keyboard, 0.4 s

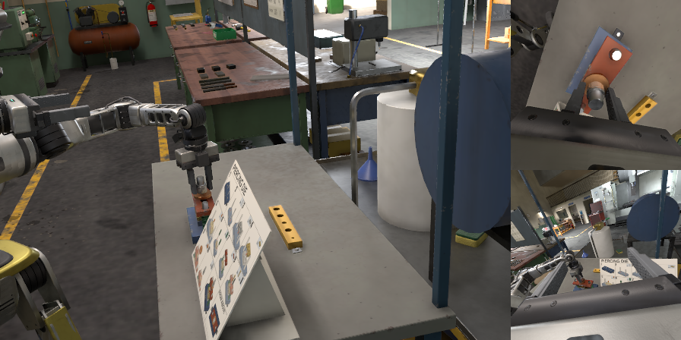R -374 227 999, 82 7 57, 57 4 -82, 110. L -204 579 1374, 0 100 1, 87 0 49, 38. Base. Camera 703, -3 37 93, 100 9 0

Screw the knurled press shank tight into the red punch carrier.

L> x38
